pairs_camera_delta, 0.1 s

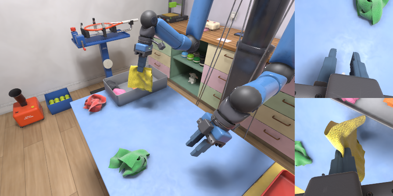R -32 -142 793, -17 88 43, 38 -34 86, 4. L 154 168 538, -52 74 43, -21 -60 78, 28. Base. Camera 607, -3 -79 -62

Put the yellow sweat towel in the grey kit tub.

R: position x=-19 y=-18 z=+19 rotation rx=-1.5 ry=+7.2 rz=+4.7 grip=-4 | L: position x=+0 y=+0 z=+0 rotation rx=+0.0 ry=+0.0 rz=-0.1 | base forward=+0 left=+0 turn_left=+0.0
